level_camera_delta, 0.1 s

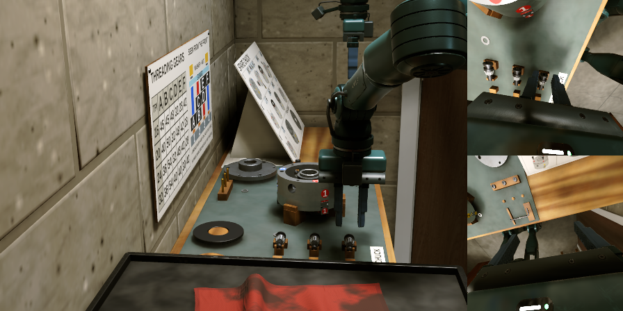R 276 261 1512, 0 100 0, 17 0 99, 110. L 192 442 1036, 0 100 0, 99 0 -15, 27. Base. Camera 505, -1 30 96, 100 3 0

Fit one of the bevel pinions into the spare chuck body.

R500500500 L499518500 B500500500
